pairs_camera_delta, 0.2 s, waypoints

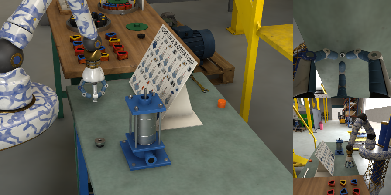R -216 5 1991, -2 88 47, 95 16 -26, 24, tips 0 -20 132, 17 10 133, -17 10 133. Base. Camera 958, 2 -88 -47

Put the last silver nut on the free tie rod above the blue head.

position x=+0 y=+8 z=+4 rotation rx=+0.0 ry=+0.7 rz=+0.4 grip=+1 thumb thumb_x=+0 thumb_y=+0 thumb_z=+0 index index_x=+0 index_y=+0 index_z=+0 middle middle_x=+0 middle_y=+0 middle_z=+0 | base forward=+0 left=+0 turn_left=+0.0
